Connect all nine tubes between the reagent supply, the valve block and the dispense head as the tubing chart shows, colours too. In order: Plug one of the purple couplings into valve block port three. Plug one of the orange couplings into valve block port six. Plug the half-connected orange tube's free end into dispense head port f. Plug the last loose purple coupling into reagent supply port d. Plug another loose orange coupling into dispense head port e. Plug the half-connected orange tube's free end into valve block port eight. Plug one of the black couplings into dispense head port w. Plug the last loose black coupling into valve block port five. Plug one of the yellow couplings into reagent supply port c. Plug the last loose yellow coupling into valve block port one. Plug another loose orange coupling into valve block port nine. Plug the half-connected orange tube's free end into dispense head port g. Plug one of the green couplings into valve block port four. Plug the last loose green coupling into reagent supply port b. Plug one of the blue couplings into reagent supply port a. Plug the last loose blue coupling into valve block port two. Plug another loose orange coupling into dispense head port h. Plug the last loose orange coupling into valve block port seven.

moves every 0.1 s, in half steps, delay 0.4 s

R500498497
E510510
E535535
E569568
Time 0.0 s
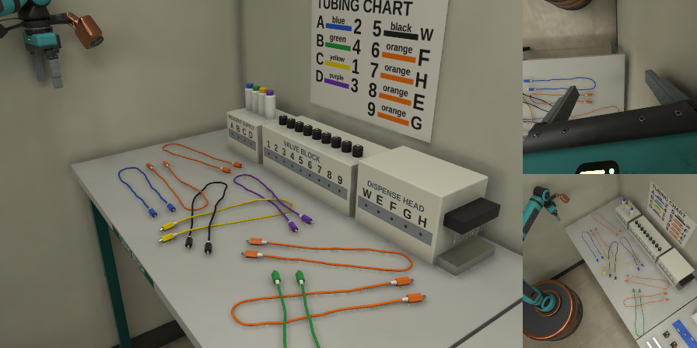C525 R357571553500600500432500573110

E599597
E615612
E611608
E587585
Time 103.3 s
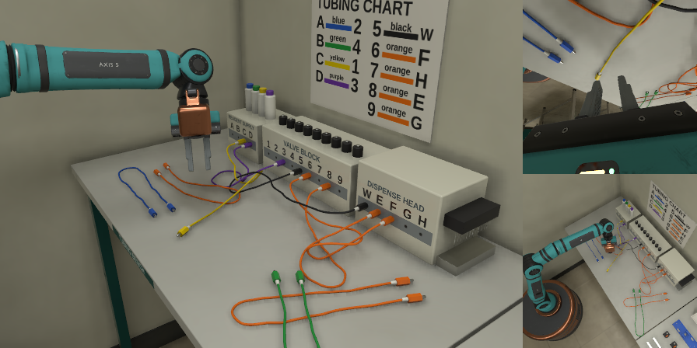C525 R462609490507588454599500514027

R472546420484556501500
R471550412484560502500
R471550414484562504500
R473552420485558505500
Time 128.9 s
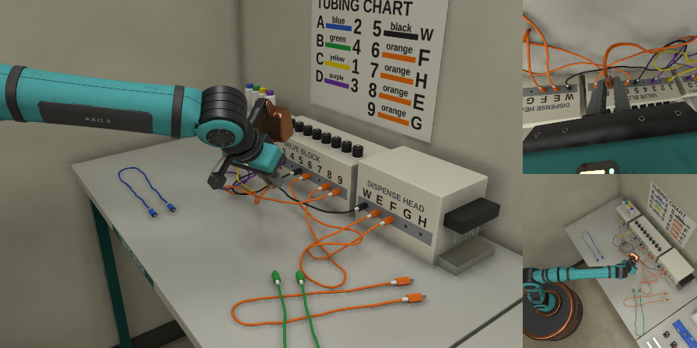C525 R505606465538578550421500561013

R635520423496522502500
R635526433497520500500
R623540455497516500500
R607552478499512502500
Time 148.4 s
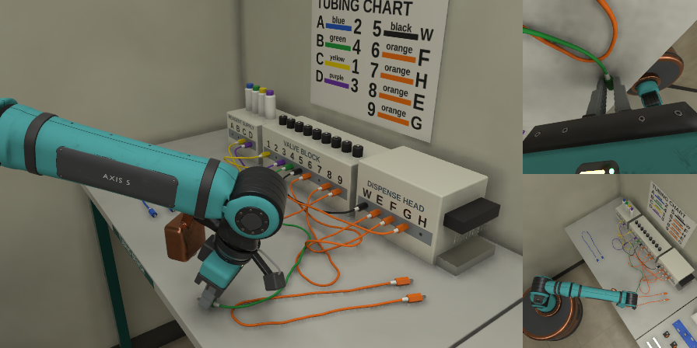C525 R473634407460590517460500408013

R492414580506536508500
R490436618510552515500
R486450645512564514500
R480460659511572509500
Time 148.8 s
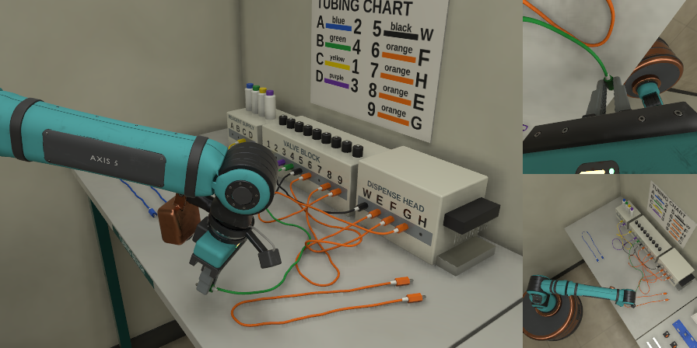C525 R473624408466593515459500409013

R475466664509576505500
R470474662506576503500
R464478662506576502500
R456486657506576502500
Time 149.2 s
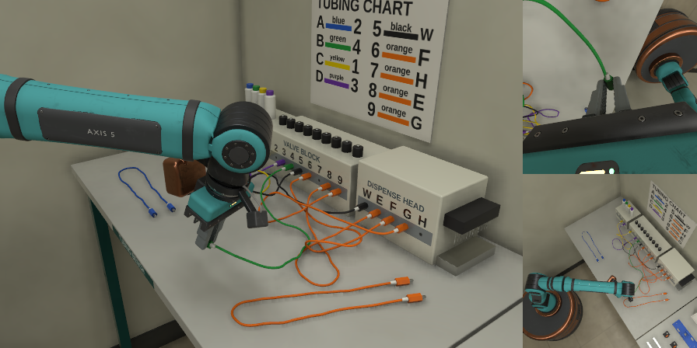C525 R472612424467591526437499422013

R451490657507578499500
R446494653505578498500
R443494653505578497500
R442496652506578499500
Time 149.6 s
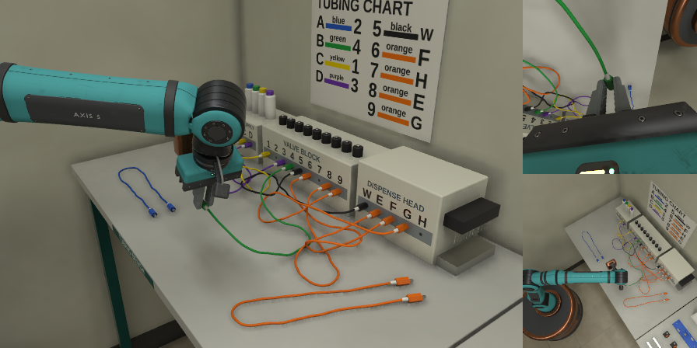C525 R469608448477589539413499451013

R441496651506576498500
R446498652506576497500
R454500654505572497500
R468502662505566496500
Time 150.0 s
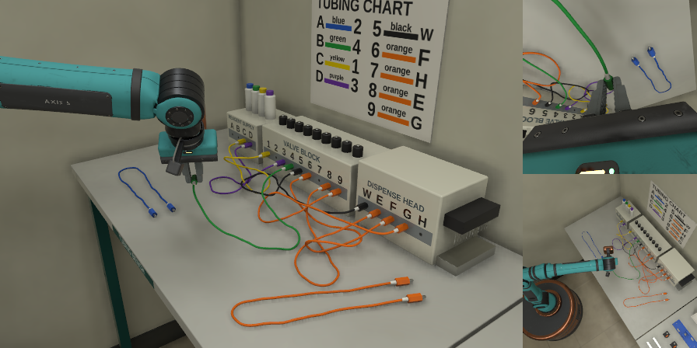C525 R460607477499588547400500498013

R484504665505560496500
R502508666503552496500
R516510666503544498500
R532512664503536498500
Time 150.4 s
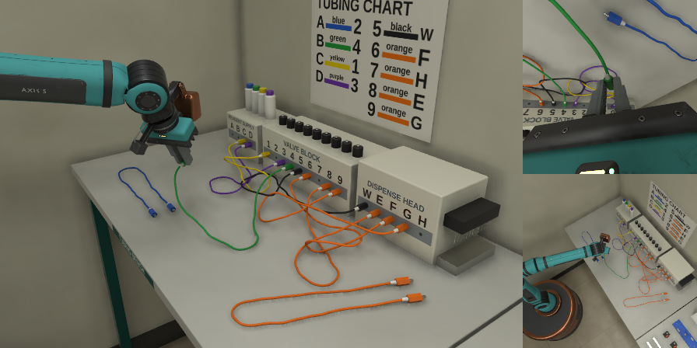C525 R452607499517587546407500536013

R539514662503532497500
R544518660503528497500
R549522652503526497500
R553536633501520498500
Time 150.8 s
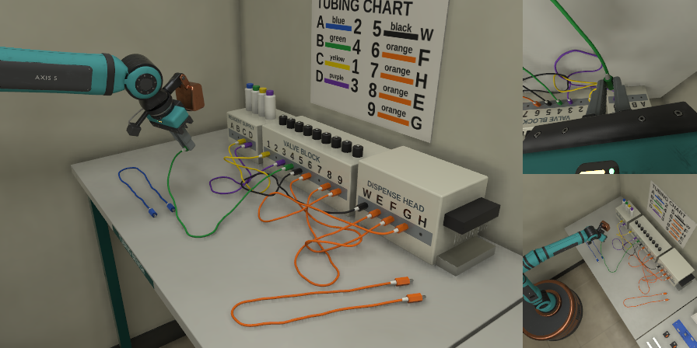C525 R451608529534586537426500567013

R555550608501516498500
R549554575
R540548547
R524530521
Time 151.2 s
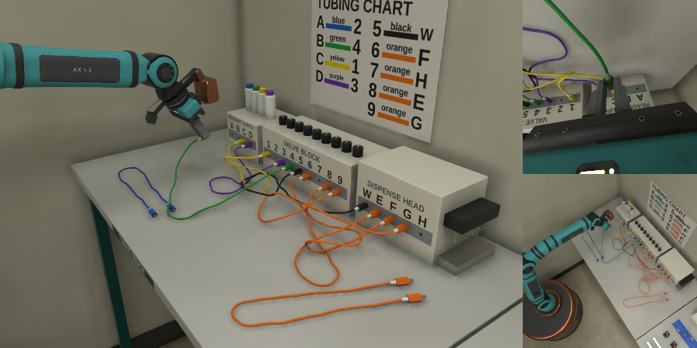C525 R459611556541586531439500579013

hold
hold
hold
hold
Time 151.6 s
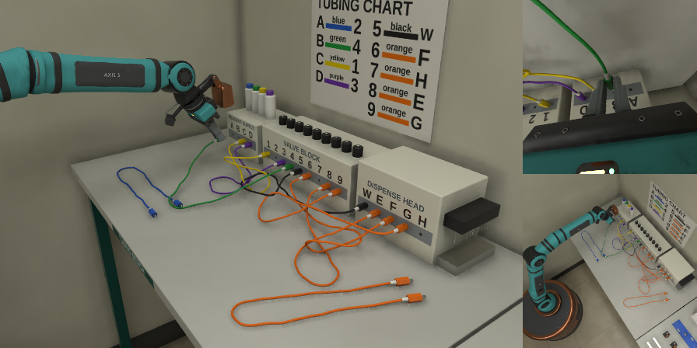C525 R467620571543586528445500583013

R500498500
R507498504
R519500511500502500500
R531500516
R533500519
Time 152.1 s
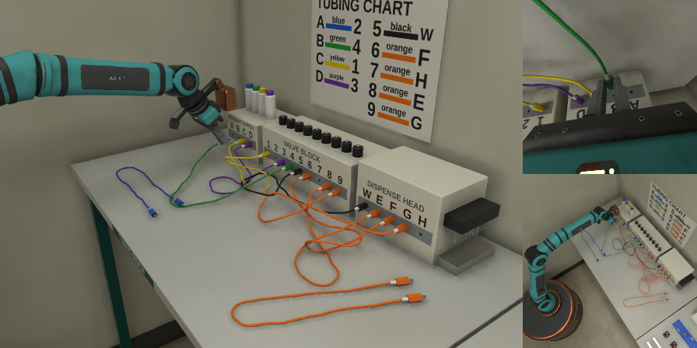C525 R469622572543585529445500583013

R531494518
R527492518
R523490515
R520490513501500498500
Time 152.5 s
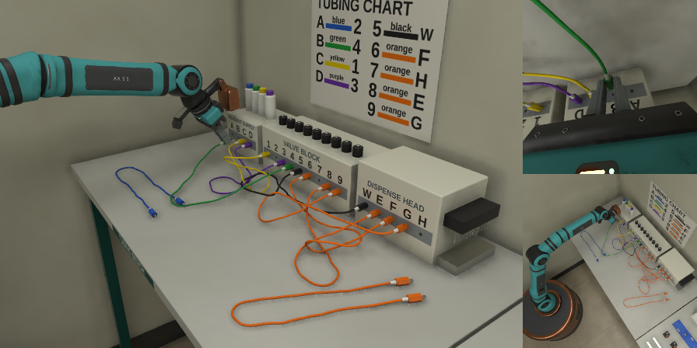C525 R471623574543586528445500584013

R518490512
hold
R507492504
R500494500
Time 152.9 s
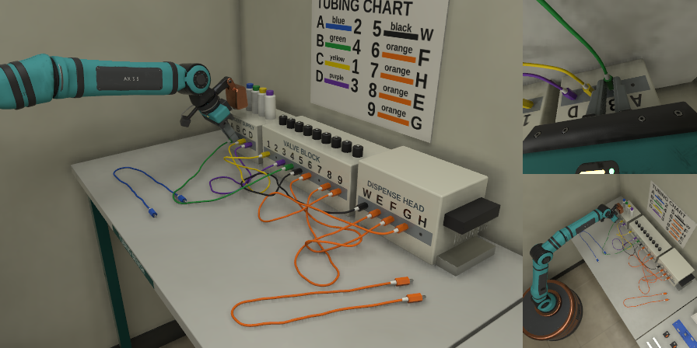C525 R476622577543586528445500584013

R497496498
R495496497
hold
hold
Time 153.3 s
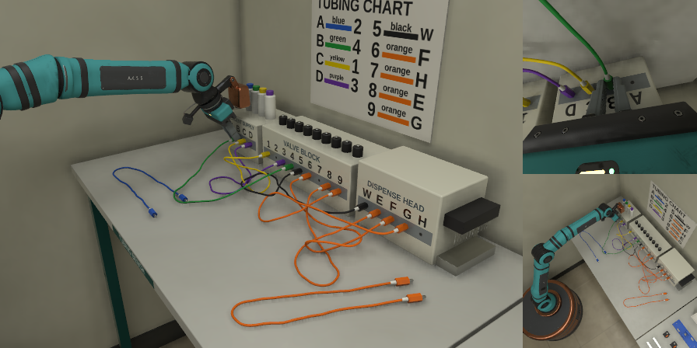C525 R477622578542587527446500584013

hold
R497494498500500500515
R497494498500500500514
hold
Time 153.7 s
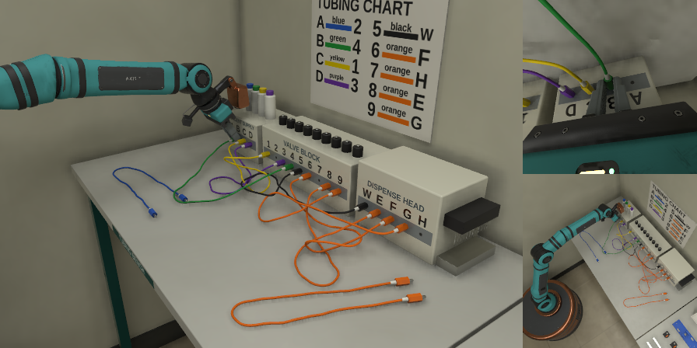C525 R477622578544585528445500584013

hold
R493492496
R484480487
R467458474500502500500
